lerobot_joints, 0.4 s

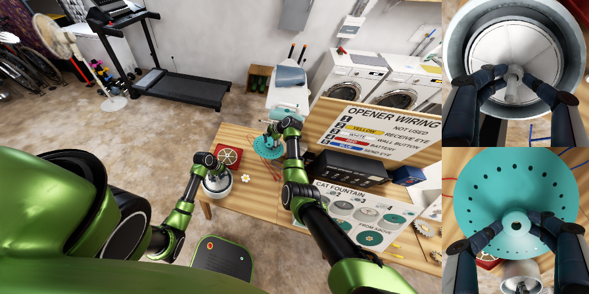R joints -8 40 59 28 -70 135, 738 -86 171, 0 0 -100, -64 -76 0, 33, tips 0 -25 145, 12 24 146, -12 25 146. L joints -1 -5 110 32 -84 124, 458 160 87, -3 3 -100, 50 -87 -4, 19, tips 0 18 144, 12 -18 146, -12 -18 146. Torso joints 719. Base. Camera 106 24 896, 57 19 -80, 31 -95 0
{"right_j1.pos": -7.5, "right_j2.pos": 40.2, "right_j3.pos": 59.0, "right_j4.pos": 27.7, "right_j5.pos": -69.6, "right_j6.pos": 134.8, "right_grip.pos": 26, "right_thumb_x.pos": 0.0, "right_thumb_y.pos": -25.3, "right_thumb_z.pos": 144.5, "right_index_x.pos": 11.5, "right_index_y.pos": 24.3, "right_index_z.pos": 146.0, "right_middle_x.pos": -11.5, "right_middle_y.pos": 25.2, "right_middle_z.pos": 146.1, "left_j1.pos": -1.2, "left_j2.pos": -5.1, "left_j3.pos": 109.7, "left_j4.pos": 31.9, "left_j5.pos": -84.0, "left_j6.pos": 123.8, "left_grip.pos": 15, "left_thumb_x.pos": 0.0, "left_thumb_y.pos": 17.7, "left_thumb_z.pos": 143.9, "left_index_x.pos": 11.5, "left_index_y.pos": -18.4, "left_index_z.pos": 145.9, "left_middle_x.pos": -11.5, "left_middle_y.pos": -17.8, "left_middle_z.pos": 146.0, "t1.pos": 718.5, "forward.pos": 0.0, "left.pos": 0.0, "turn_left.pos": 0.0}

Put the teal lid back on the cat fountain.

{"right_j1.pos": -7.5, "right_j2.pos": 40.2, "right_j3.pos": 59.0, "right_j4.pos": 27.7, "right_j5.pos": -69.6, "right_j6.pos": 134.8, "right_grip.pos": 14, "right_thumb_x.pos": 0.0, "right_thumb_y.pos": -5.7, "right_thumb_z.pos": 138.2, "right_index_x.pos": 11.5, "right_index_y.pos": 7.4, "right_index_z.pos": 141.0, "right_middle_x.pos": -11.5, "right_middle_y.pos": 6.4, "right_middle_z.pos": 139.9, "left_j1.pos": -1.2, "left_j2.pos": -5.2, "left_j3.pos": 109.5, "left_j4.pos": 31.9, "left_j5.pos": -83.7, "left_j6.pos": 123.6, "left_grip.pos": 22, "left_thumb_x.pos": 0.0, "left_thumb_y.pos": 22.9, "left_thumb_z.pos": 144.5, "left_index_x.pos": 11.5, "left_index_y.pos": -23.3, "left_index_z.pos": 146.4, "left_middle_x.pos": -11.5, "left_middle_y.pos": -22.9, "left_middle_z.pos": 146.5, "t1.pos": 718.6, "forward.pos": -0.1, "left.pos": -0.1, "turn_left.pos": 0.0}
